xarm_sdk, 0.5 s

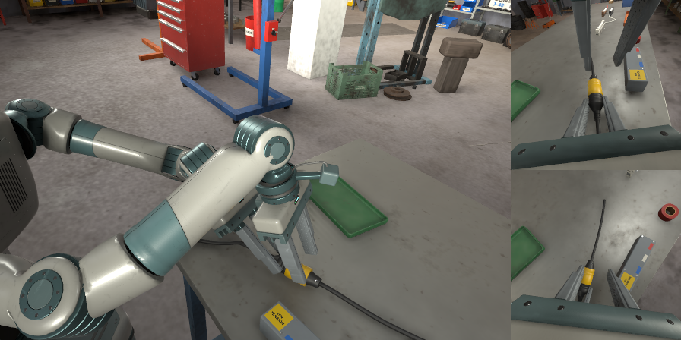R 830 -137 104, 35 -3 -94, -35 -93 -10, 55. L 789 -84 37, 68 -36 -64, -47 -89 0, 33. Camera 754 -552 599, -4 81 -58, 100 8 4
right.set_servo_cartesian([830.0, -137.1, 103.7, -174.0, -19.5, -22.5])
right.set_gripper_position(366)
left.set_servo_cartesian([788.6, -83.5, 37.3, -179.8, -50.4, -27.9])
left.set_gripper_position(217)

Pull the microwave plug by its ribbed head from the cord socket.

right.set_servo_cartesian([829.8, -120.1, 71.6, -179.8, -15.1, -27.8])
left.set_servo_cartesian([763.0, -84.3, 25.5, -179.8, -50.2, -27.9])
left.set_gripper_position(152)
